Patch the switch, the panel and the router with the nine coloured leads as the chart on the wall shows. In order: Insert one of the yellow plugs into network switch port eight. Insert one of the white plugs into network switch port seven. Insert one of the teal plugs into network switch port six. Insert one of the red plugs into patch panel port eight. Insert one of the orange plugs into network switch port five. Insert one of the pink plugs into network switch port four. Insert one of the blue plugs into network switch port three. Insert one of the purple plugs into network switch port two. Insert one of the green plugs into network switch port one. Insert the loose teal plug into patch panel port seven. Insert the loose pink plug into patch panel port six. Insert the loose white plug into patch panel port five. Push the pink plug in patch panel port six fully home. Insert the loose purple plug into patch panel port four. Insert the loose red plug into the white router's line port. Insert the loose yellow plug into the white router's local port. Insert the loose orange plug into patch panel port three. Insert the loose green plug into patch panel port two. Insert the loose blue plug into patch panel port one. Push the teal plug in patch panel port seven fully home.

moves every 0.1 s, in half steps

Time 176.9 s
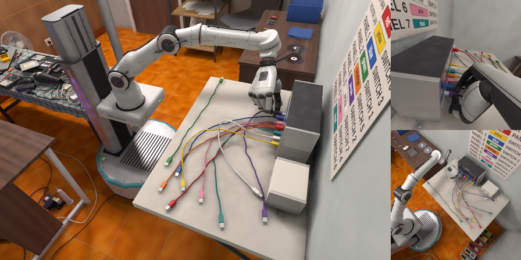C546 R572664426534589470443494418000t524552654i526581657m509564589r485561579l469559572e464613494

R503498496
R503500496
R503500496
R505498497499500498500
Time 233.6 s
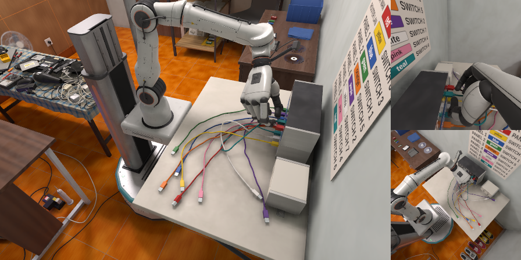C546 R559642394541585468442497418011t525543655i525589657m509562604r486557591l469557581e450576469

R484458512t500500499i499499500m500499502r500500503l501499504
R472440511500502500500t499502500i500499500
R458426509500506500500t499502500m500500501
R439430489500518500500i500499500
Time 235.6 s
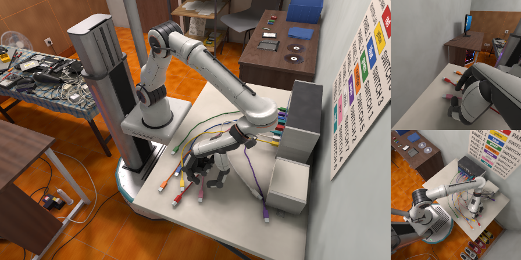C546 R495665345483585451405499530008t525546655i525588657m509562605r486557594l470555585e467587441

hold
R499500503
R498498501
hold
R497500499500502500500t500501499i500498499
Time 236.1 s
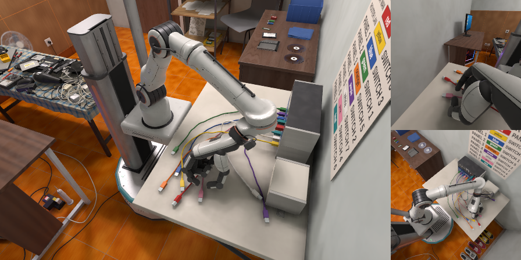C546 R495667345484585451405499530008t525546655i525588657m509562605r486557594l470555585e467587441

R495504498501502502500t500506497i501493497m500500498r500500498l501500498
R494506496502500504500t500501499i500498499m500501500r499500500l501500500
R494506496503500505500t500506498i501494497m500500498r500500498l500500498
R494506496t500497501i500502501m500500502r500500501l500500501
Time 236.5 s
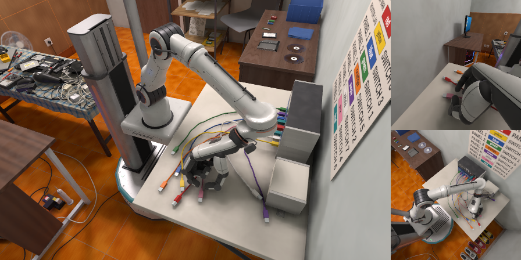C546 R494668345481586452405496531003t525549653i525585655m509562604r486557593l470555584e469588439

R496508495502500504500t500502500i500496499m500500499r500500499l500500499
R496508495t500497502i500502502m500500502r500500501l501500501
R496508495501500502500i500501501r500500501
R494508496
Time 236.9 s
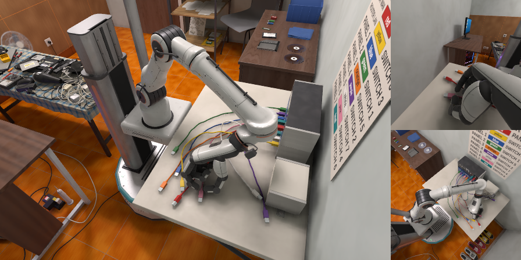C546 R493670343479586453405494531004t525548654i526585656m509561605r486557593l470555584e470590438

R496508495501500502500
R496508497
R496506497
hold
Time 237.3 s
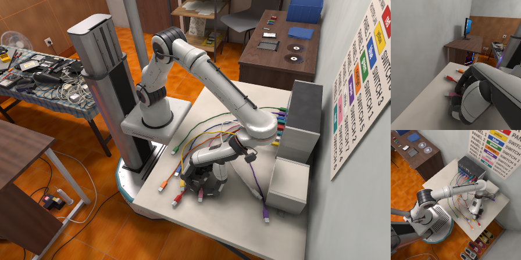C546 R492672342479586453405493531005t525548655i526585656m509561605r486557594l470555584e470590437

R497500499
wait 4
R499498503
hold
R499498503
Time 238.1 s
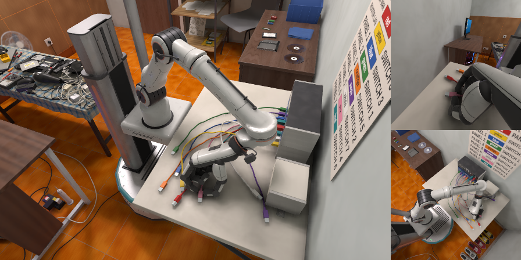C546 R492672342479586453405493531005t525548655i526585656m509561605r486557594l470555584e470590437

hold
hold
Rt500506500i500496500
hold
Ri500495500
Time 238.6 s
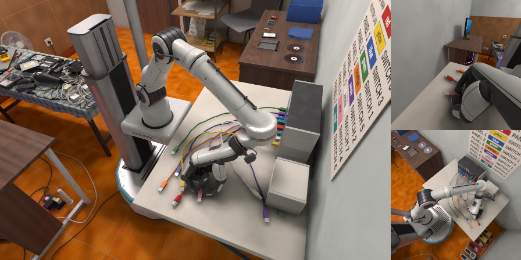C546 R492672342479586453405493531000t524551655i525584657m509561605r486557594l470555584e470590437

Rt500501499i500498499
Rt500505496i501493496m500500496r500501497l500501497
Rt501511494i502489493m500499495r500500496l501500496
Rt501512494i502488494r500500496l501500496
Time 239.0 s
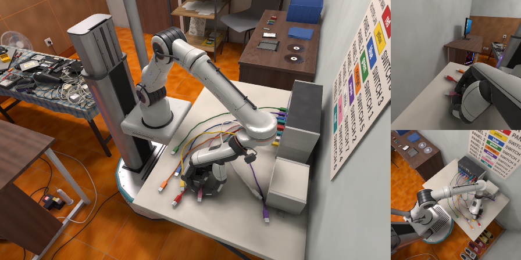C546 R492672342479586453405493531000t524552654i526582656m509561601r486557591l470556581e470590437

R498494501t502513494m500500495r500500496l501501496
R498490501m500500495r500500496l501501496
R498484501i502488494r500501496
R499478503m500500496r500501496l500501497
